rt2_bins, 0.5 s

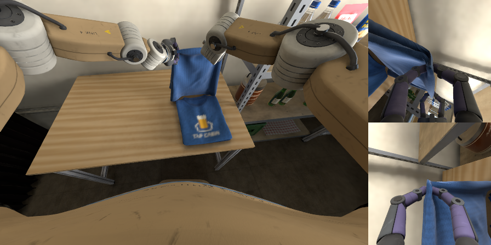R 709 -178 334, 85 -34 -40, -45 -5 -89, 2, tips 0 -11 144, 0 7 144. L 676 32 336, 86 -30 -41, 45 6 89, 2, tips 0 11 144, 0 -8 143. Base. Head 0 57. Camera 89 0 644, 54 0 -84, 0 -100 0

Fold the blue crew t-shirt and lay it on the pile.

0 109 125 122 126 140 129 255 128 128 128 128 128 128 109 125 122 127 141 128 255 128 128 128 128 128 128 128 128 128 128 128
